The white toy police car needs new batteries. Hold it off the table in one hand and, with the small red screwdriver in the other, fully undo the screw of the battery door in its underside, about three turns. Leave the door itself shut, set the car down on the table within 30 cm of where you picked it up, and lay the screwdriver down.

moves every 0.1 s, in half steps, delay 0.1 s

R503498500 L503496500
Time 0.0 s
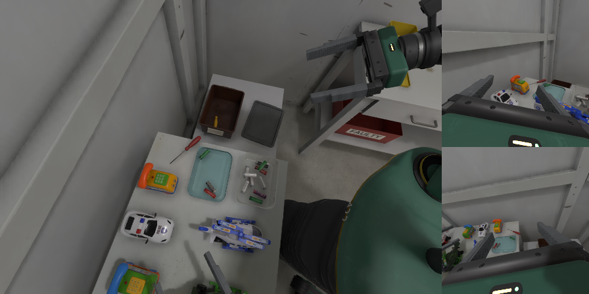C567 R552584329414550509509497600110e649509268 L483630231450514585584532544110e528544163

B500496502
B498486509
B497473517
B496460524
B495450530
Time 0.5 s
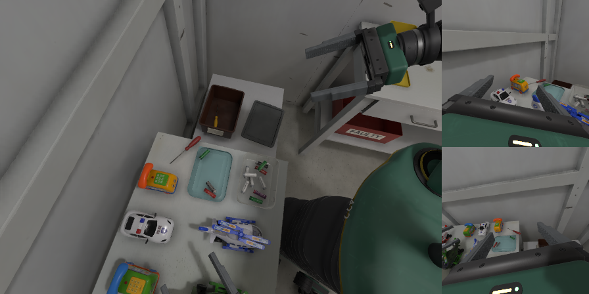C567 R553583332414550505504497600110e654509278 L489631231446514583582531548110e538543167

B494444534
B495441535
B495442535
B495447533
B495455529
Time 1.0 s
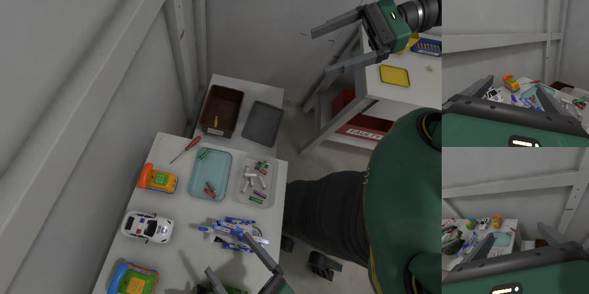C567 R561584350414550493491498600110e667509307 L511630241435515575575532558110e567543182

B496464523
B498476515
B499489507
hold
hold
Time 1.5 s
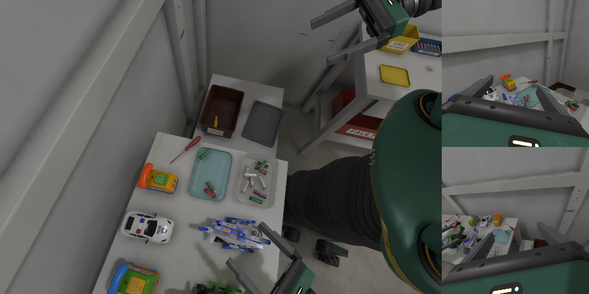C567 R563584355414550489486498599110e671509317 L518630244431515571571532562110e577544187

hold
hold
hold
hold
hold
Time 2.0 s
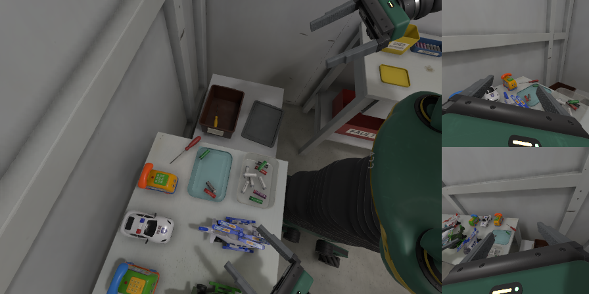C567 R562584354414550489486497599110e671509318 L518630243432514572572532562110e577543187

hold
hold
hold
R504500502
R504504502e500506500 Le503500503
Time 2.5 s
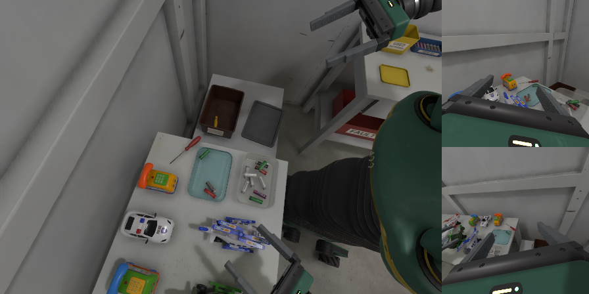C567 R562584354414550489486497599110e671509318 L518630243432514572572532562110e577543187

R503508503e500512500
R501510502e500516500
R503512500e502516499 L501494502e509498508
R503516500e502520499 Le511500509
R504520502e500524500 L504494502e512500511
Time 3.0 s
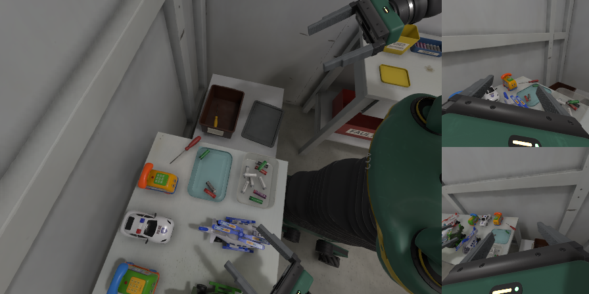C567 R562588354414550489486497599110e671513318 L518630243432515572572532562110e579543189

R504524502e500526500 Le513502512
R504526502e500528500 Le516502515
R501528502e500532500 Le519504516
R501532502e500536500 Le521506519
R504534502e500538500 Le521506521
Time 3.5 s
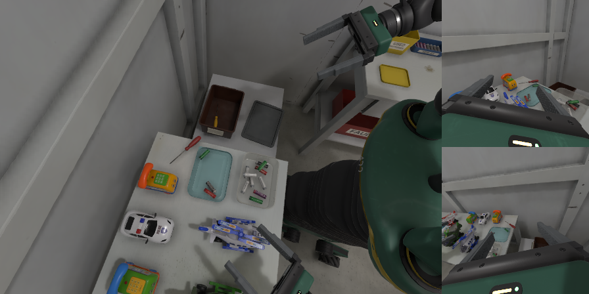C567 R562596354414550489486497599110e671521318 L518630243432515572572532562110e584544194

R504536502e502540499 Le522508523
R504536502e502540499 Le525508523
R503538500e500540500 Le527510525
R501540502e498540501 Le525512526
R501544502e497540503 Le526514527
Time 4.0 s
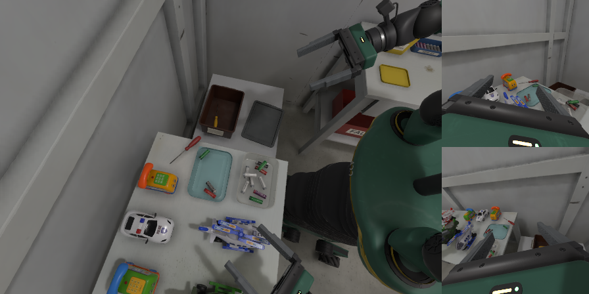C567 R562607354414550489486497599110e671532318 L518630243432515571572532562110e590546200

R504544502e498542501 Le526514527
R504544502e498540501 Le528516529
R503542500e497540503 Le528518529
R503542500e498540501 Le526520527
R503540500e500540500 Le526520527
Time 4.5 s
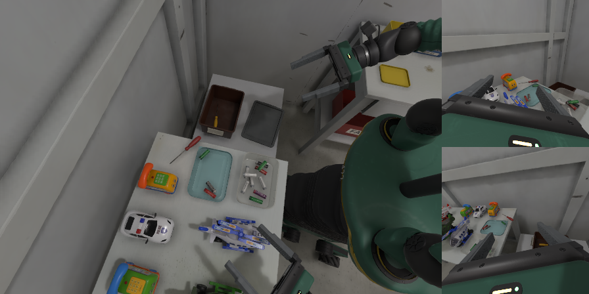C567 R562620354414550489486497599110e670543318 L518630243432515572572532562110e598551208

R501536502e500540500 Le526522527
R501536502e500540500 Le526524527
R503536500e502542499 Le525526529
R503538500e502542499 Le525528529
R503538500e500542500 Le525528529
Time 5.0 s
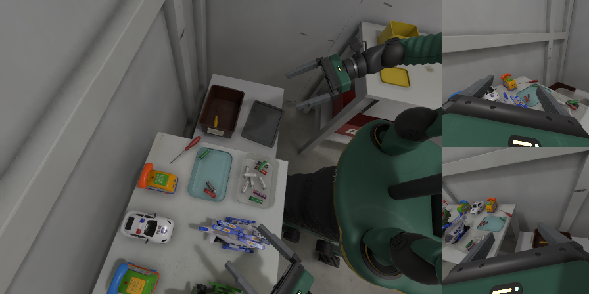C567 R562630354414550489486497599110e670554318 L518630243432515572572532562110e605557217

R503538500e500540500 Le523530527
R501536502e500540500 Le522530526
R501534502e502540499 Le522532526
R503532500e503542497 Le521534524
R503528500e506542495 Le521534524
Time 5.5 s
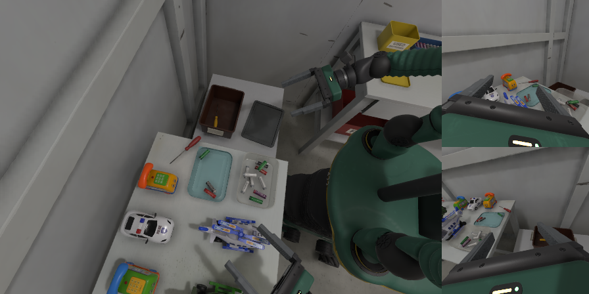C567 R562641354414550489486497599110e671565318 L518630243432515572572532562110e612565224

R503526500e505536496 Le517532520
R501522502e502530499 L501498502e513526515
R501520502e500522500 Le509520511
R501518502e500518500 Le508518509
R503514500e500516500
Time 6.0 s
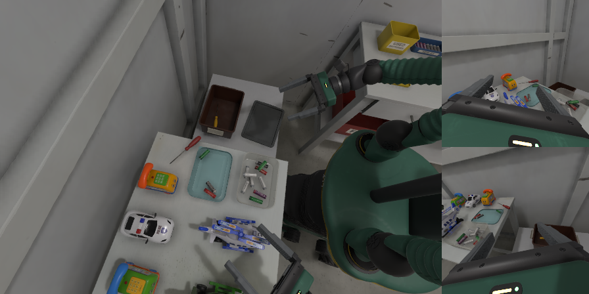C567 R562647354414550489486497599110e671573318 L518630243432515572572532562110e616572229

R502510499e500512500
R502506499e500508500 L503498500
R501504502e498504501
hold
hold
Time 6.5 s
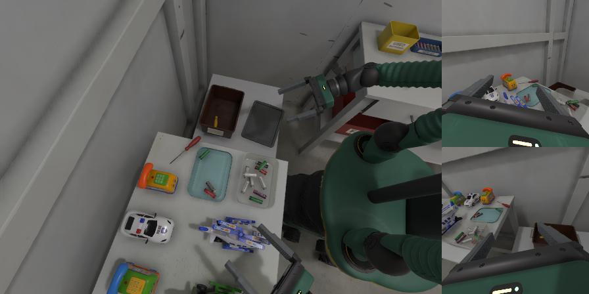C567 R562649354414550489486497599110e671575318 L518630243432515572572532562110e616574230

R502498499
hold
hold
R476504497498494504497 L480500504499496496500
R449512493495490507492 L454502508499490490500
R423522490494484511500 L427506513500484484500
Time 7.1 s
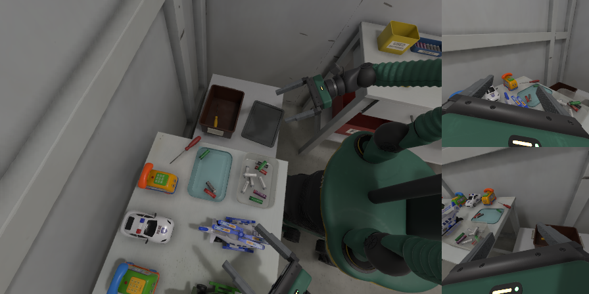C567 R557651353413548485482499598102e665573323 L513630243430517569571530564110e616574229

R405524487493480514495 L410510514499478480500
R396524487493476517500 L397518518498474476500
R395526485492476518494 L390524516498472473500
R396526484490476519500 L390532516496470471500
R398524485490474519494 L391538515495468470500
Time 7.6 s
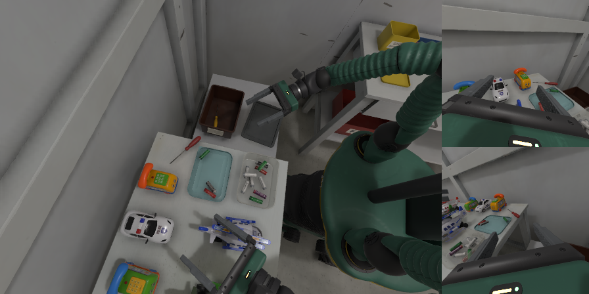C567 R530658349414534463462502592091e634579343 L485637248423535553560515578110e606576225

R403522488490474519500 L395540516495468470500
R409522489492476518495 L400540515496468471500
R416522491490478516500 L408538513498468473500
R423520493490478516495 L415536512498468473500
R428520496492478518500 L422534517496468474500
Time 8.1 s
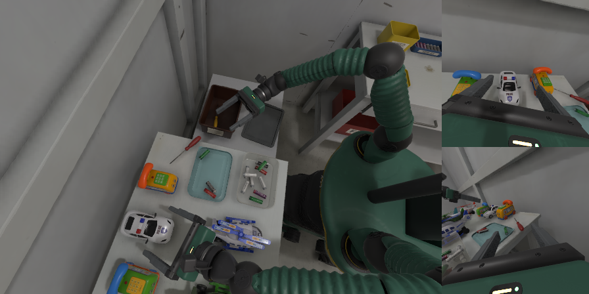C567 R505665346421518442441503581075e609600358 L459649251424558531539503592110e585584228

R431518496492478518497 L431532517496470474500
R443516499493482514500 L445524513496474477500
R459510498495486510500 L461518510496480483500
R479502497495492507500 L481508506496488493500
L496500501
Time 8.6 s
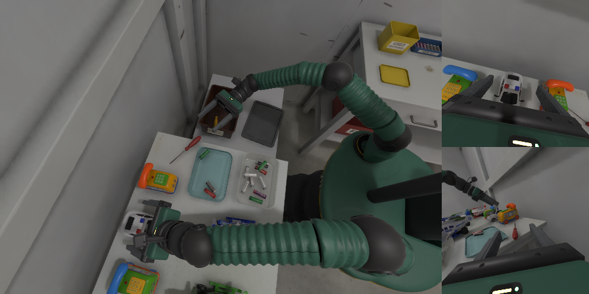C567 R491670345430506429429500570072e597622364 L445656255432572515521499598110e570595245

hold
R503496500
L502496499500500500500
hold
hold
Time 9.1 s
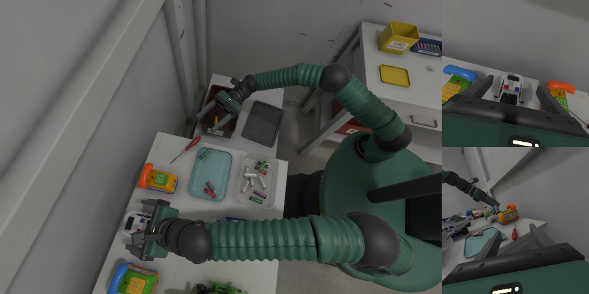C567 R491670345430506429429500571072e597622364 L445656255432572514520500598110e570595245

hold
hold
R503496500 L503496500
R503494500 L504494502
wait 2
R503496500
hold
R500498497500500500490 L500500497
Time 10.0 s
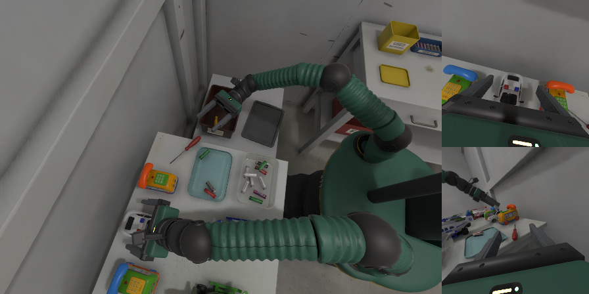C567 R491669345430506429429500571072e598622364 L446656255432571514520500598110e570595245

R493504485 L493510498
R484510472500500500479 L486522499
R475516461 L479534500
R469518455503500500483 L479540500
R468518454 L480542501
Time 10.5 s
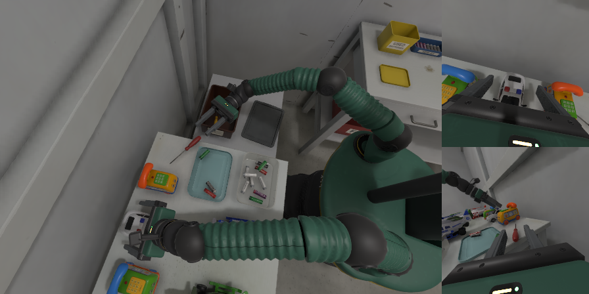C567 R486673337430506429429500570031e594625361 L441663255432572514520500598110e565600245

R472518461500502500496 L484542500500500500500
R478518471 L487538500
R485516479 L493536501
R491512487 L496532501
R495508491 L498526501
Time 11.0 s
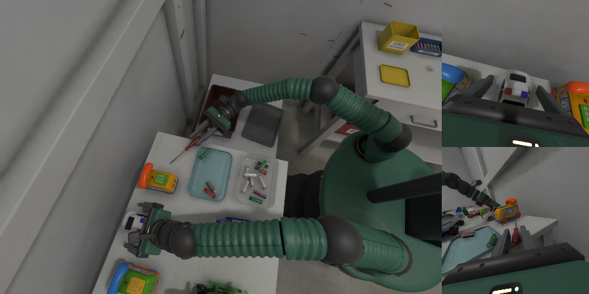C567 R480678330429506430429500571027e591631358 L437674255432572514520500598110e560606245

R496506493 L498520501
R498504494 L498514501
hold
hold
hold
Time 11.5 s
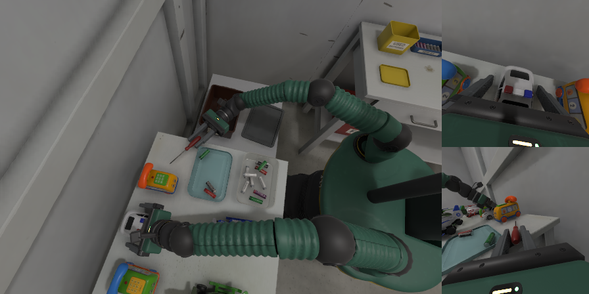C567 R479680329429506430429500571027e590632357 L437678255432572514520500598110e559608245

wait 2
R501496502500500500473 L503496500500500500460
L503496500500500500460
L503496500498500501460
L503496500498500501460
L503496500500500500460
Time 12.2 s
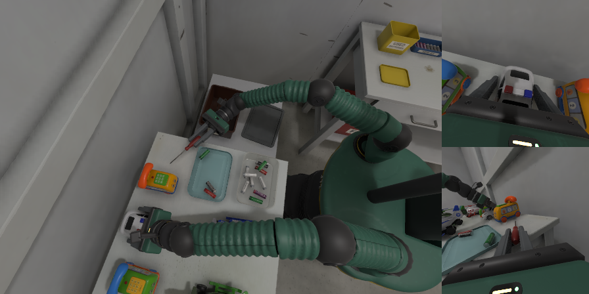C567 R479680329429506430429500571019e590632357 L437678255432572514520500598079e559608245

L503496500500500500490
R503492500 L503492500500500500490
R503478500 L501474502500502503490
R503460500 L501450502502504506500
R504442499e505470490 L503428500502506509500
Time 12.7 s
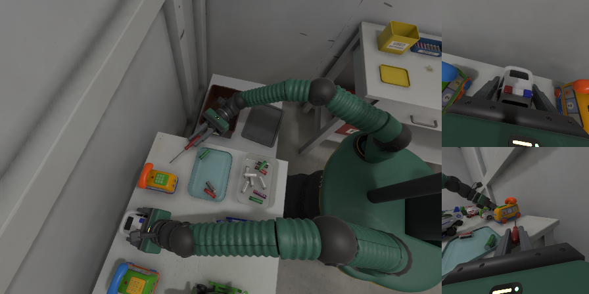C567 R479676329429506430430500571019e591629357 L437674255431570515522500598079e561606244

R507430499e508460488 L503414500503506510500
R511422501500500497500 L503408503503508510500
R520420504500500494500 L505408506505508509500
R531418505499500490500 L513414510512508505500
R544416505498498486500 L526424518518508500500
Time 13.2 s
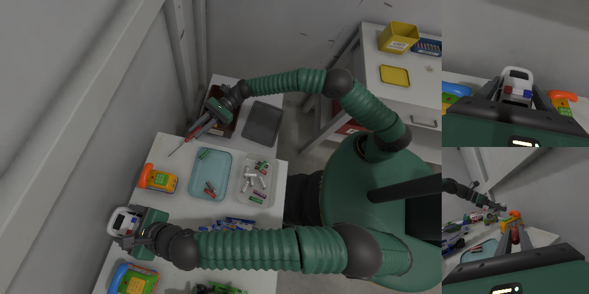C567 R482657330429510430430503571019e597614354 L437651256427564524528497596079e566598240

R553416507498498483500 L542438524529508491500
R560418509500498482500 L554450532539508485500
R564416511500498479500 L562458539544508481500
R566416509499498477500 L568462542546510476500
R566416509499498477500 L572462544549510474500
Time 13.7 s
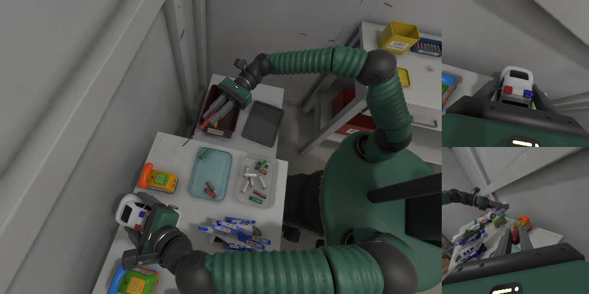C567 R498635332433522429431516571019e612594350 L451639265438560550532460586079e572592233

R563418509500498479500 L571462542549510474500
R563416509500498479500 L569462541547510475500
R563416509500498479500 L569460541547510475500
R563418509499498480500 L569460541549510474500
R564418511499500480500 L571458539550510475500
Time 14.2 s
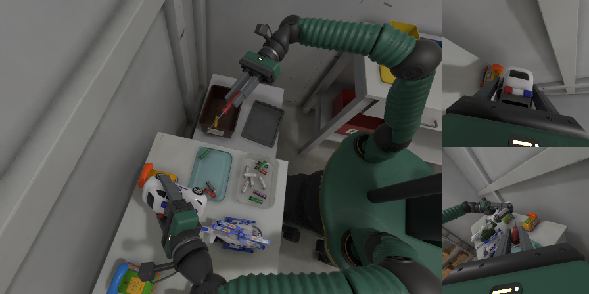C567 R514613334438534429435529570019e625584345 L469629276455543578524421557079e578588226

R564416511499500477500 L569458538550510475500
R566414509499498477500 L569458538547510475500
R564416511500498479500 L569458538547510475500
R563418509499498480500 L568456536549510474500
R559424507499498480500 L568456536549510474500
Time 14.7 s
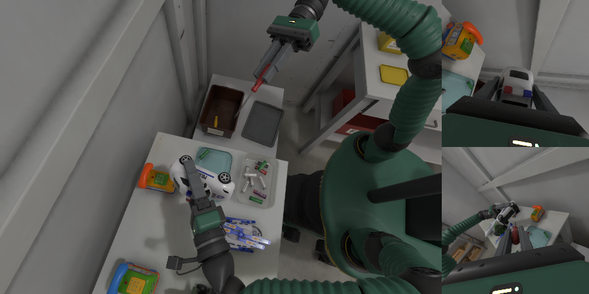C567 R531591337446546429443542570019e631581344 L487618286468511594507401514079e583585223

R551434501497498481500 L568456536550510475500
R535456491498498486500 L567456535549510477500
R516478481499498490500 L564456532547510475500
R495500470 L560458527546510476500
R484514466499500498500 L556462525541510480500
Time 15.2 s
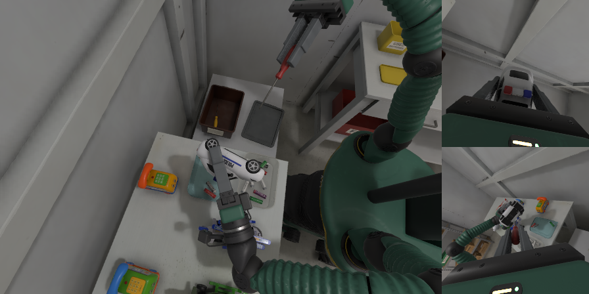C567 R538582334453552428447549570019e628582345 L504607295474475593484406470079e588583224

R485516471 L547470521534508484500
R490512479 L533476514522506489500
R495504488 L518486508512502495500
hold
hold
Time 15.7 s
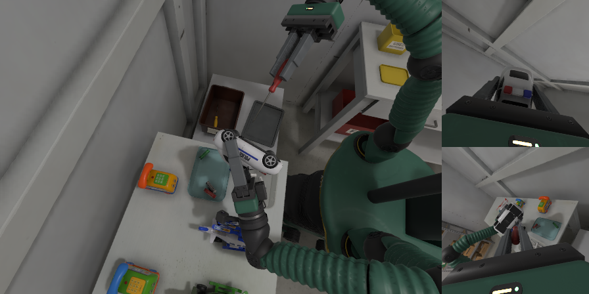C567 R535585329453551428448549570019e629581342 L511603298475460588475415454079e589582225

hold
R499498496
R495500491
R490502485
R489504481
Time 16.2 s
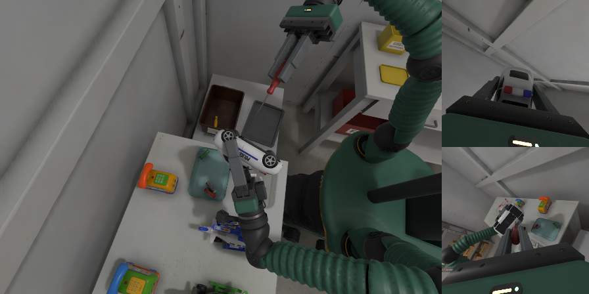C567 R533586327453551428448549570019e629581342 L510603298475460588475415454079e588582225

R487504479
R486504481500500500500
R488502484
R492500488
hold
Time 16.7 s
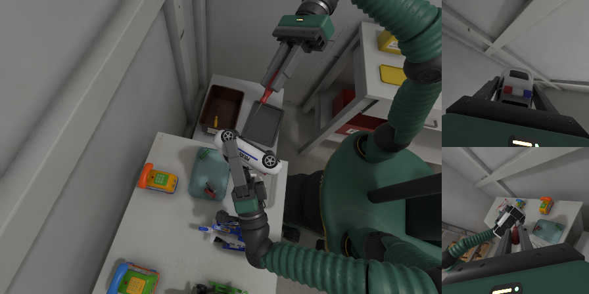C567 R529588322453552428448549570019e627582340 L510603298475460588475415454079e588582225

hold
hold
R503498500
R503498500
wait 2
R504500499
R505504496
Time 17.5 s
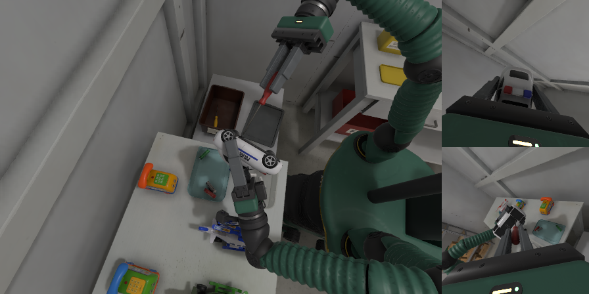C567 R529588322453552428448549570019e627581340 L510603298475460588475415454079e588582225

R500504494
R499502493
R496502493
R497504490
L505492503500502500500
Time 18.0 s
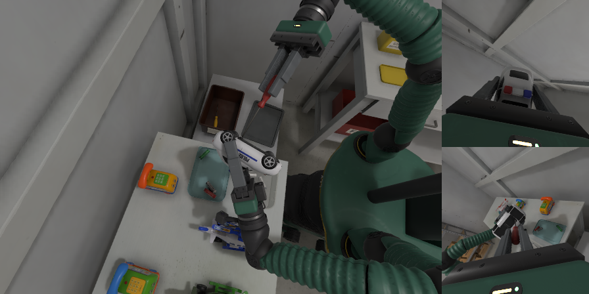C567 R528589320453552428448549570019e628581339 L510603298474461588476414454079e588582224

hold
hold
R499502496
L508492506
hold
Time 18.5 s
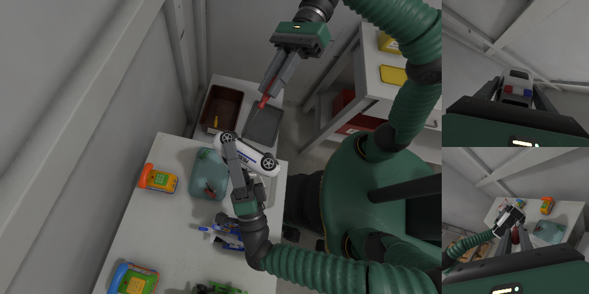C567 R528589320453551428447549569019e627581339 L510603297474461588475414455079e588582224

R500500497
R505496503
R509492511
R508492509
hold
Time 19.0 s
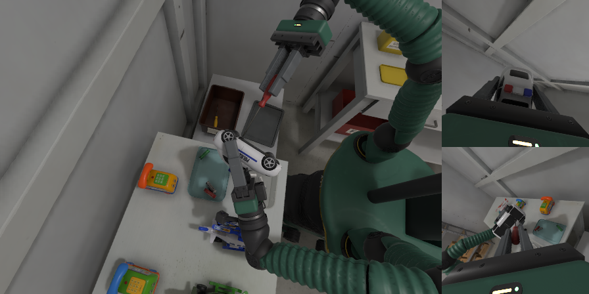C567 R529589321453552428448549570019e628581340 L510603298475460588475414455079e589582225

hold
R503496500
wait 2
R502496499
R502496496
R500498494
R499500493
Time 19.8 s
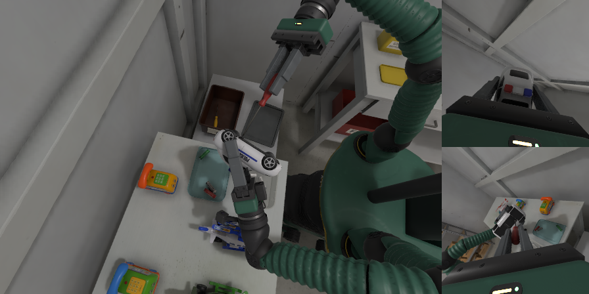C567 R529588321453552428448549570019e628581340 L510603298475460588475415455079e589582225

R498502491
R498504491
R499504493
hold
hold
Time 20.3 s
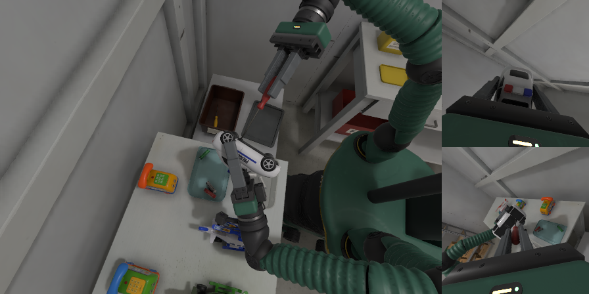C567 R528589320453551428448549570019e628581339 L510603297474461588475414455079e588582224

R500498494524474534500
R500500494547448570500
R502500493556438584500
R502500493556438584500e496502495
R503500495557438585500
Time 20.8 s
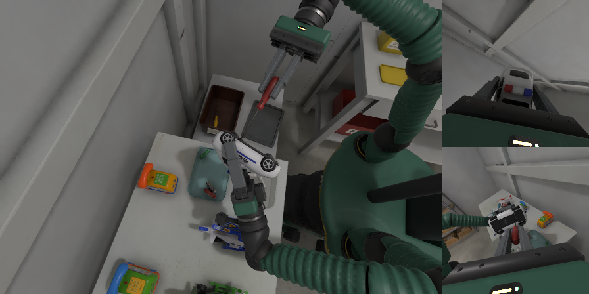C567 R528589319453552428414494551019e628581339 L510603298474461588475414455079e588582224

R502502496556436586500
R502502496556436586500
R503504497556438586500
R503502495559438587500
R503502495559438587500
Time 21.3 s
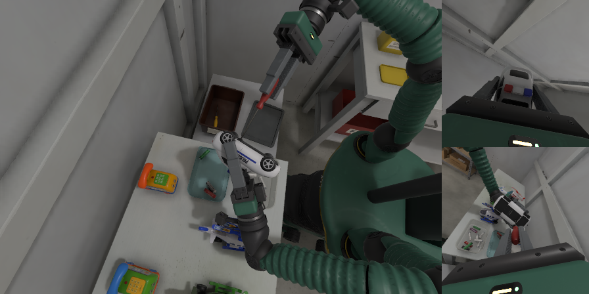C567 R529590319454551428442421481019e629581340 L510603298474461588475414455079e588582224

R502502496557438585500
R502504499556438586500
R500504500556438586500
R499502498557438585500
R497502497557438585500
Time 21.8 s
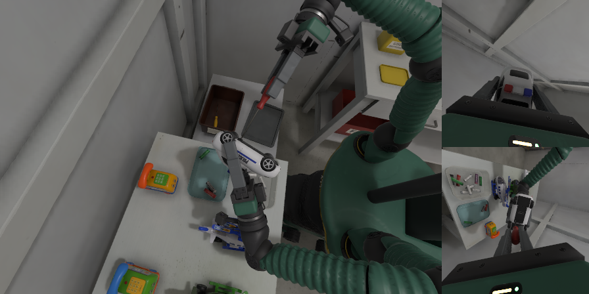C567 R529590320454551428534435432019e629581341 L510603298474461588475414455079e589582224

R497500497557438585500
R499502498556438586500
R497500497557438588500
R497500497557438588500
R496498495557438585500
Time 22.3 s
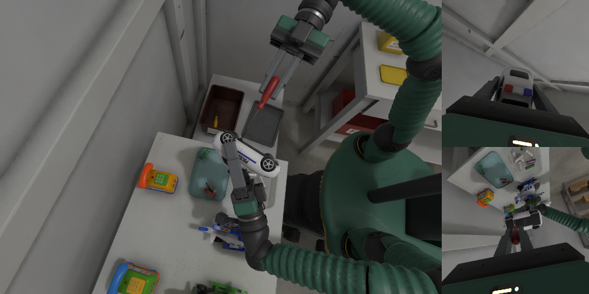C567 R529590320454552428589522459019e629581343 L510603297474461588475414455079e589582224

R497500497556438586500
R499498498552442582500
R504494502533464551500
R510490505514488519500
R508490506
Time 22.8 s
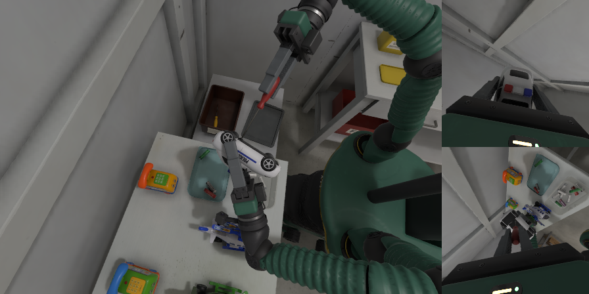C567 R529590321454552428562577516019e629581344 L510603298475460588475414455079e589582225

R508492506496504495500
R504496505476524466500
R504500502454548434500
R503498500445558418500
R504496499445560415500
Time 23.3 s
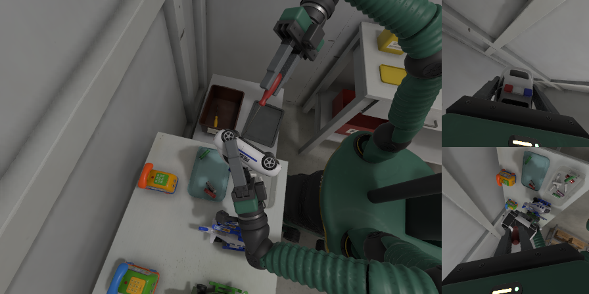C567 R529589322453551428583553484019e629581344 L510603298475460588475415455079e589582225

R509496498445562415500
R509498498444562416500
R506496498444562416500
R503496500443560415500
R503496500443560415500
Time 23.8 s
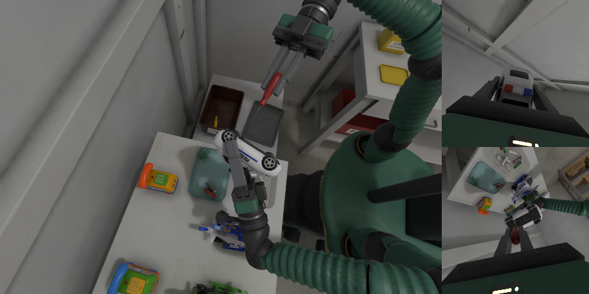C567 R530589321453552428564463432019e629581342 L511602298475460588475414455079e589582225

R505496496444562416500
R505494496444562416500
R505494496444562416500
R503496500443562415500
R501494502443562415500e488504492
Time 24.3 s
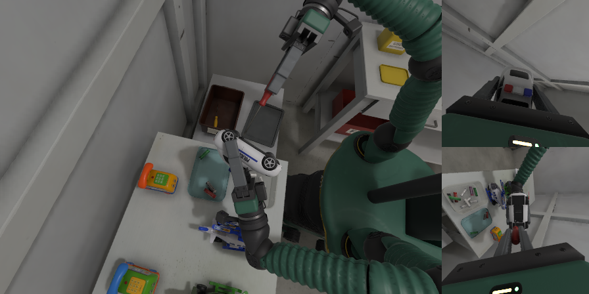C567 R530589321453552428473415455019e630581341 L510603298475460588475414455079e589582225

R500494500444560416500
R499496498444560416500 L503496500
R500494500444562416500
R501494502444562416500
R503496500444562416500
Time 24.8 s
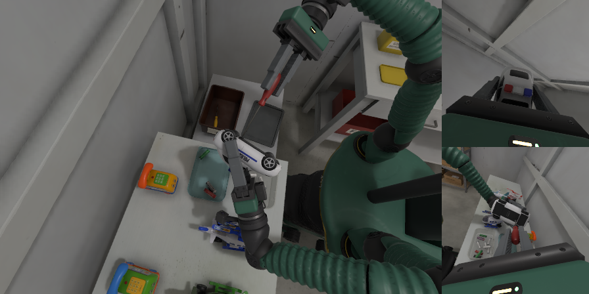C567 R530588321454552428413460528019e628581340 L510603298475460588475414455079e589582225

R500498503443562415500
R500498503443562415500
R501498502448558421500
R500500497468536451500
R498502494487512482500
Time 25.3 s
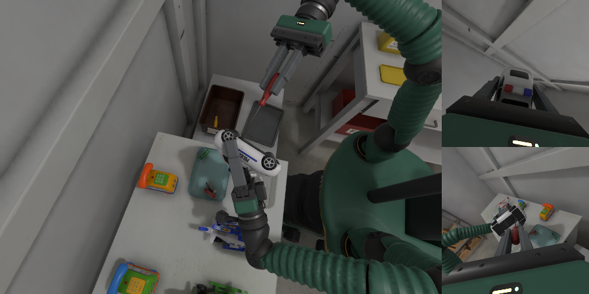C567 R529588321453552428444546569019e627582339 L510603298475460588475414455079e589582225

R496504493497502497500
R497504490
R499502490
hold
hold
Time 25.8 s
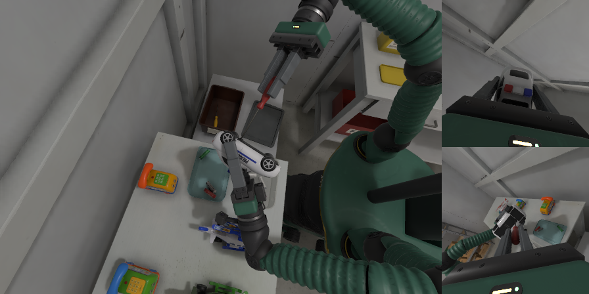C567 R528589320453552428448549569019e627582339 L510603297474461588475414455079e589582224

hold
R500500494523474536500
R500498494547448570500
R500498494556438584500
R503502495556438586500
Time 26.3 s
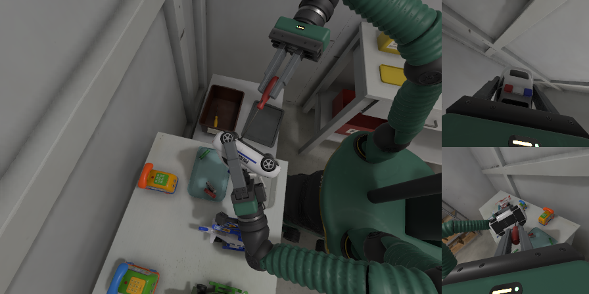C567 R528589320454552428417504556019e627582339 L510603297474461588475414455079e589582224

R505502493557438588500
R505500493559438587500
R502500496559436587500
R500502497557436585500
R502504499556438586500
